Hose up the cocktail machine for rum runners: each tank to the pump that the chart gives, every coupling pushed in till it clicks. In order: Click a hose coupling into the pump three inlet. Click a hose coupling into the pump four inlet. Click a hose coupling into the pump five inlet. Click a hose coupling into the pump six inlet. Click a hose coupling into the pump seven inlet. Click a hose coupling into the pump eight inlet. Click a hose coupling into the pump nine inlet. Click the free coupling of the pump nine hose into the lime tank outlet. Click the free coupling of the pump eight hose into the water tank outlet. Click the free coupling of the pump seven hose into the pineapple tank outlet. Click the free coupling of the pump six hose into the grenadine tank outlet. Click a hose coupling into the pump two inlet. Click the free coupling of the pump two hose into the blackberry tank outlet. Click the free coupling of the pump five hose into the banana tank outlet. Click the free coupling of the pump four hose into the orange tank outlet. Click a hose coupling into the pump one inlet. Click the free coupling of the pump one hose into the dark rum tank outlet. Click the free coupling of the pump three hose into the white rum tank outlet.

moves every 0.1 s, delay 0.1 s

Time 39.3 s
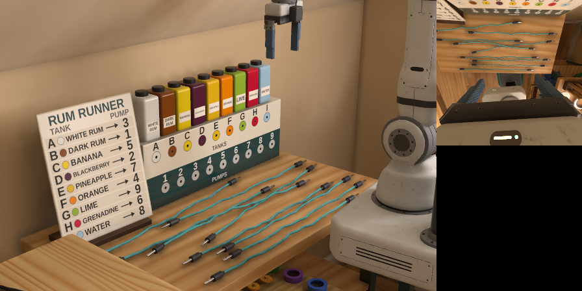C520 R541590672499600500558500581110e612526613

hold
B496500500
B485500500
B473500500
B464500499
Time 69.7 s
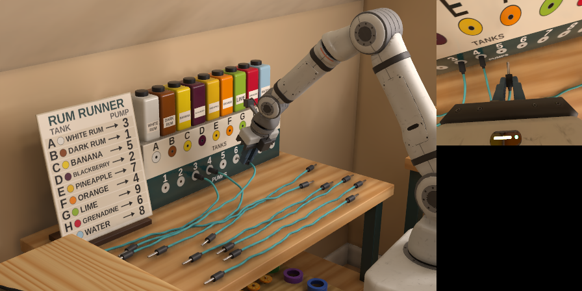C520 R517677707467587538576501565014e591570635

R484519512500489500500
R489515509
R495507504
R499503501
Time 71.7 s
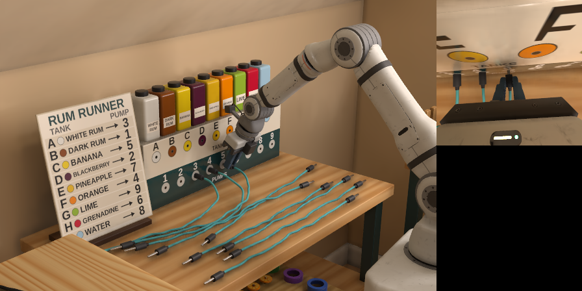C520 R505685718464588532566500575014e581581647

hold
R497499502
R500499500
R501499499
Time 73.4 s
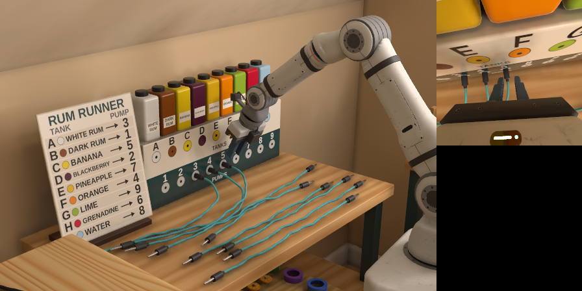C520 R511674716467587537575500566023e587574640

R537497495500534499500
R540501495500536499500
R542503495500538499500
R543504494500538499500
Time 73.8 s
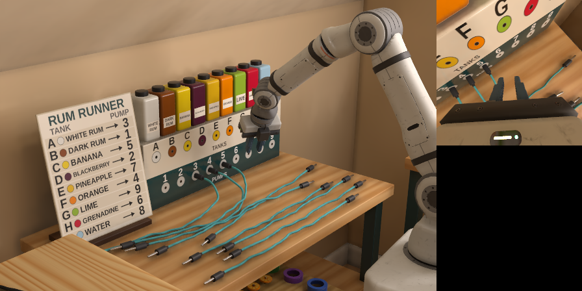C520 R526671714488587548597500524023e591570634

R542504494501538499500
R542504493501538499500
R542507492500539499500
R542510491500539499500
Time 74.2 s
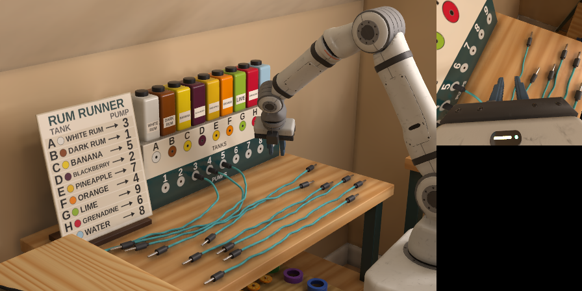C520 R544673711515587548595500469023e592569633

R537516492500533499500
R530523493500526500500
R519525496500516500500
R508520498500507500500
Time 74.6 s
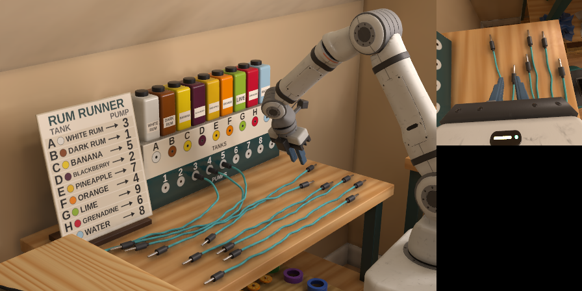C520 R559679708535587535570500429023e591571637

R501512499
hold
R500501500
hold
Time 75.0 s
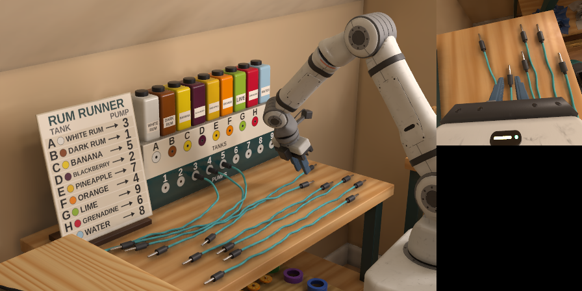C520 R561685708537587533566500425023e589573640

hold
hold
R501507500
R503515501
R503521501
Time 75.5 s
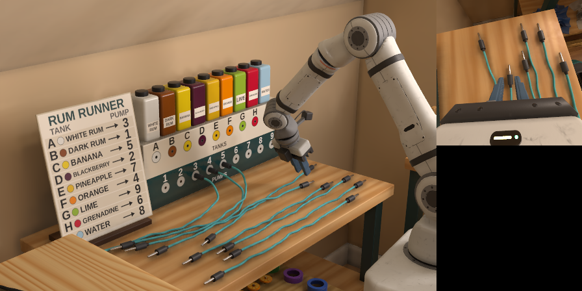C520 R561687708537587533566500425023e588574640

R502521501500500499500
R501518500
R500513500500500500500
R500507500
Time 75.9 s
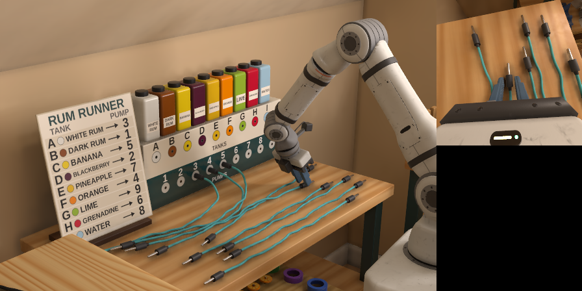C520 R562696708538586533566499425023e585577644

R500502500
hold
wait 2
R500500500500500500477
hold
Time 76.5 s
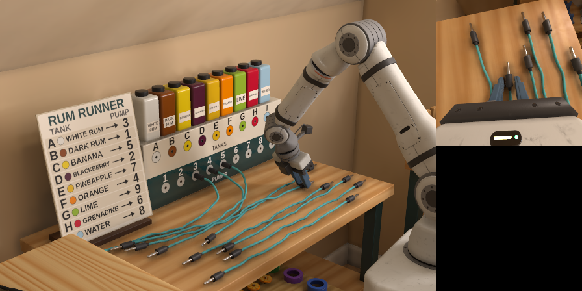C520 R562697708538586533566500425023e584578645

hold
hold
R500498500
R500488500
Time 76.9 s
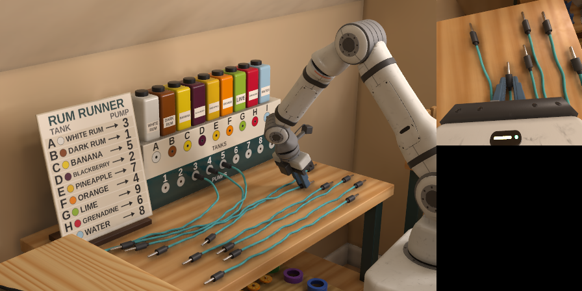C520 R562697708538586533566500425015e584578645

R499476501500497500500
R495468503500486500500
R489466505500475500500
R483471507500468501500
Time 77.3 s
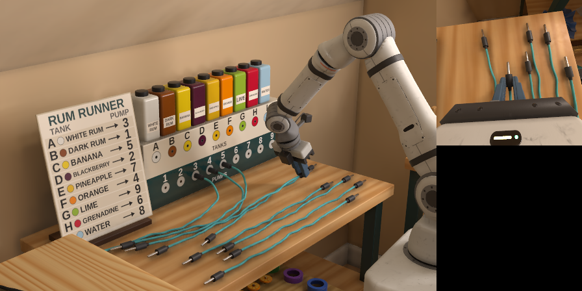C520 R561687709533586538575500434015e588574641

R477478508499465501500
R473486509499463500500
R470491509500463500500
R469494509500463501500
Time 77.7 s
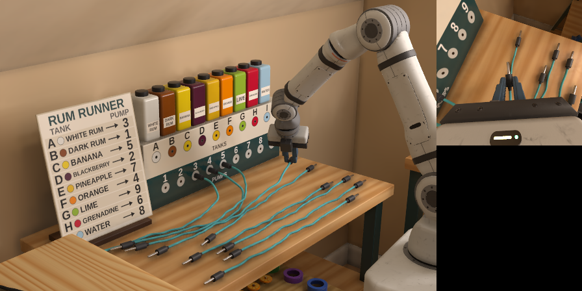C520 R551678712511587549598499480015e595568634

R468496508500463501500
R470497508500465501500
R473499507499468501500
R476500507499471501500
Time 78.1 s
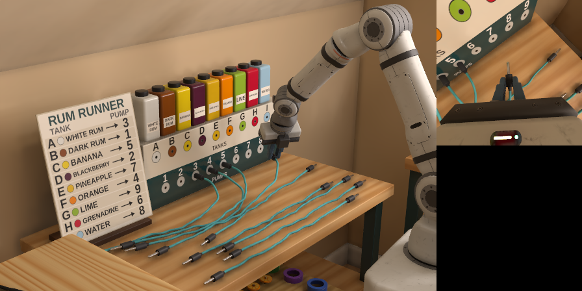C520 R538676716485587547595500531015e596568635

R479502507500473501500
R481503507500474500500
R480508510500477500500
R477516512500482500500
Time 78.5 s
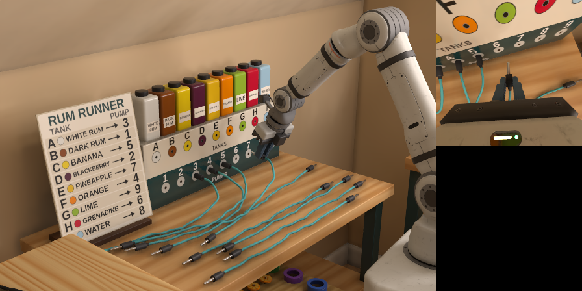C520 R529677719468587538577500564015e596570640

R480519512501489500500
R487516509501495500500
R494509504500498501500
hold
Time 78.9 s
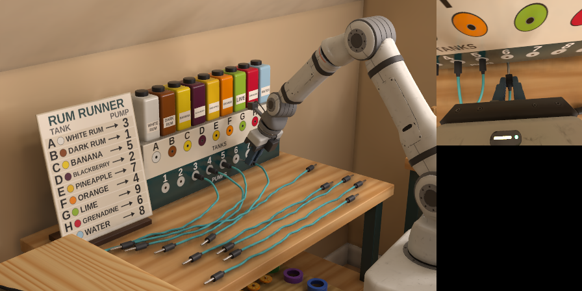C520 R522684723463587533567500574015e590576647

R500501500
hold
R500500500
hold
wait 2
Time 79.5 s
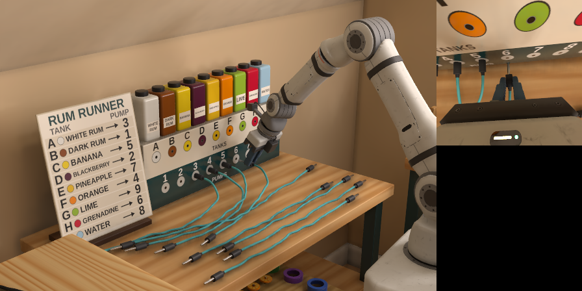C520 R521685723462587533567501574015e590577648

hold
R498499502
R496498504500499500500
R494498506
R493498507
R492499507
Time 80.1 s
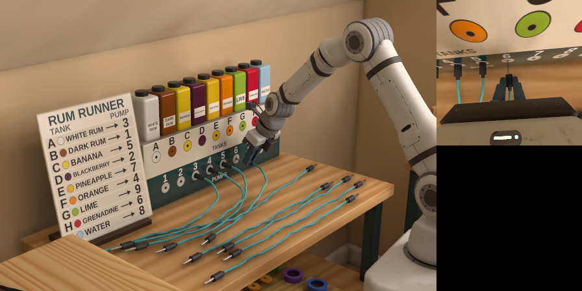C520 R520684725462587533566501575015e589578649

R491500508
R490500509
R488500511
R488500511
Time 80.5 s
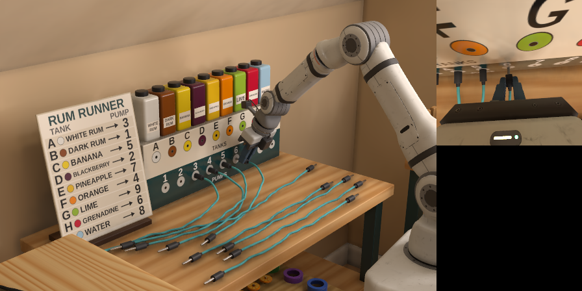C520 R517684728463587532566501575015e587580651

R488499511
R491500509
hold
R498499502
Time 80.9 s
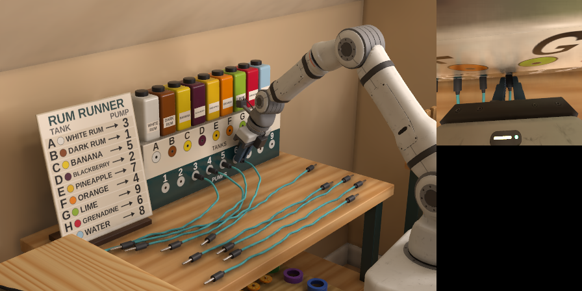C520 R514685730463588532566501575015e585583653

R501499500
R502499499
hold
hold
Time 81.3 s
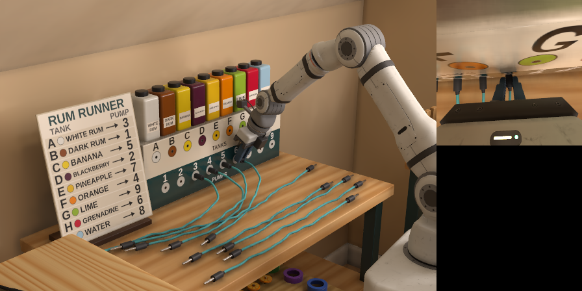C520 R514685730462587533566501575015e586582652

R500499500
hold
hold
hold
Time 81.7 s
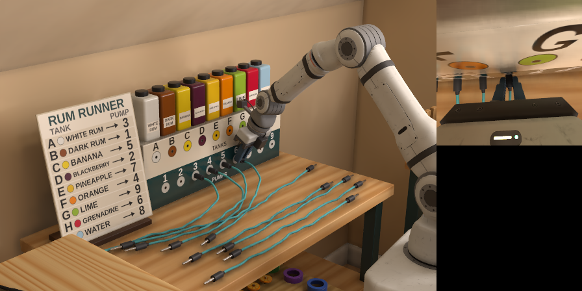C520 R514685730462587533566501575015e586582652

R501499500500500500510
R501499500500500500508
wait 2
R500500499
R502491497
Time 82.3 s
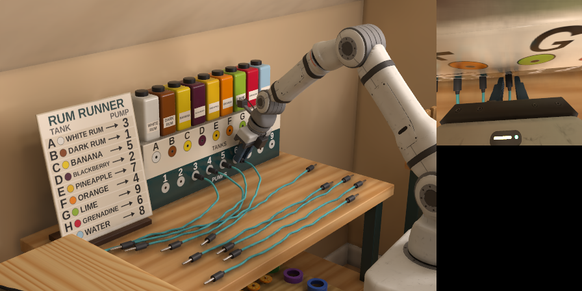C520 R514684730462587533566501575023e586582652

R507478495
R517469496501508500500
R528468499501517500500
R536478503500526500500
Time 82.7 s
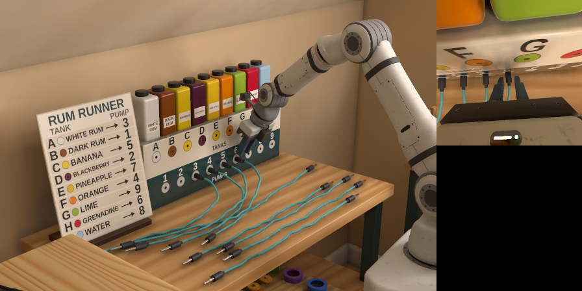C520 R518677729464587535569500572023e589577648

R542489507500532500500
R544499511500536499500
R547503513500538499500
R549505514500539499500
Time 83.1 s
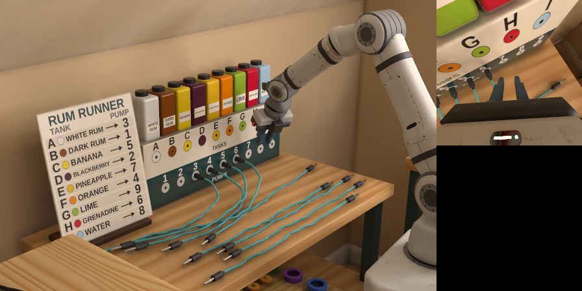C520 R534671731481586547593501536023e595572643

R549505514500539499500
R549507513500539499500
R548510512501539499500
R543516510501535499500
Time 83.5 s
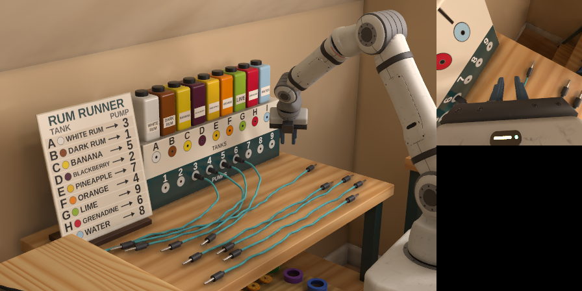C520 R555673737509587549598500481023e596573646

R534523507500528499500
R522525504500518500500
R510522502
R503514500
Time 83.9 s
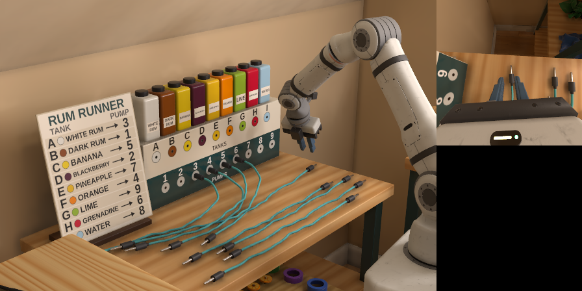C520 R569682741528586542583500444023e595578653

hold
hold
hold
hold
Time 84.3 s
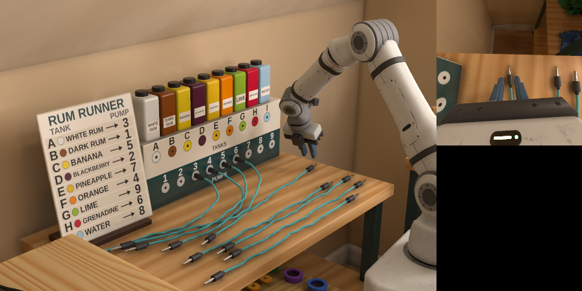C520 R570685741528586542582501443023e594579654

R501507501
R502515502499500500500
R502522502
R502522501
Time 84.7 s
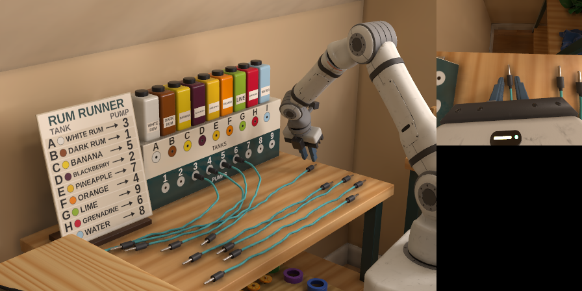C520 R570689741528587541582500443023e593581656

R501519500
R501514500
hold
R500502500
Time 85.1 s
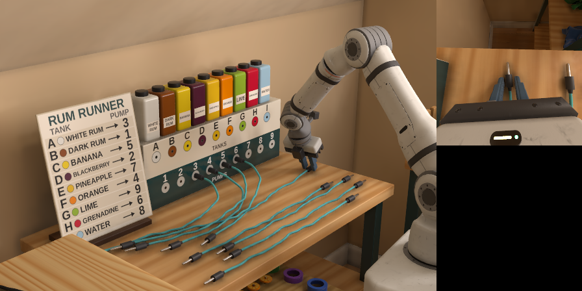C520 R571697741529587541582500443023e592584659

hold
hold
R500499500500500499477
hold
hold
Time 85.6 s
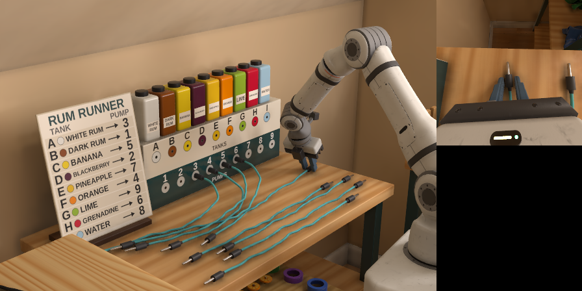C520 R571697741529587541582500443023e591585659

hold
hold
hold
R500494500
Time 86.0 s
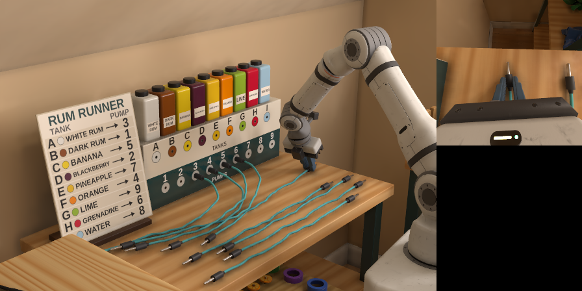C520 R571697741529586541582499443014e591585659

R500482500500499500500
R496471500500492501500
R491464498500480501500
R484466495500470500500
